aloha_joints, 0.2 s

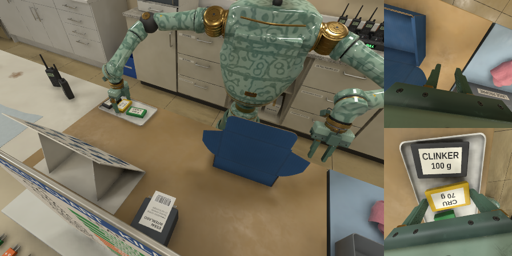R joints 57 86 -82 73 117 -69 -84, 333 -643 23, -2 0 -100, -100 3 2, 101. L joints 76 58 -74 115 98 -100 83, 485 264 158, 26 -3 -97, 7 100 -1, 35. Torso joints 334. Base. Camera 1026 -59 717, -67 -18 -72, -30 95 4
[1.318, 1.008, -1.287, 2.009, 1.712, -1.745, 1.443, 0.32, 0.988, 1.493, -1.438, 1.268, 2.036, -1.209, -1.474, 0.92, 0.334, 0.000, 0.000, 0.000]

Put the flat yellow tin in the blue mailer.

[1.318, 1.008, -1.287, 2.009, 1.712, -1.745, 1.443, 0.32, 0.989, 1.493, -1.437, 1.268, 2.036, -1.212, -1.472, 0.85, 0.334, 0.000, 0.000, 0.000]
